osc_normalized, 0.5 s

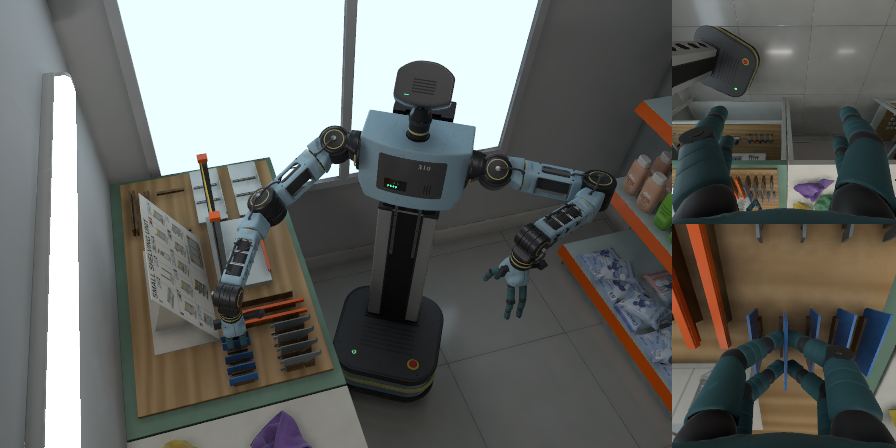R 576 -405 63, 0 0 -100, 86 50 0, 0, tips 18 -5 130, 19 8 130, -19 8 130, -19 -5 130. L 358 312 248, 7 -12 -99, 87 49 0, 112, tips 19 66 131, 19 -66 131, -19 -66 131, -19 66 131. Base. Camera 1462 75 1611, -67 -15 -73, -23 97 2

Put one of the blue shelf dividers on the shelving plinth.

[-0.005, 0.002, 0.105, 0.000, 0.000, 0.000, 1.00, 0.000, 0.000, 0.000, 0.000, 0.000, 0.000, 0.000, 0.004, 0.007, 0.000, 0.000, 0.000, 0.000, 0.000, 0.000, 0.000, 0.000, 0.000, -1.00, 0.000, 0.000, 0.000, 0.000, 0.000, 0.000, 0.000, 0.000, 0.000, 0.000, 0.000, 0.000, 0.000, 0.000, 0.000]
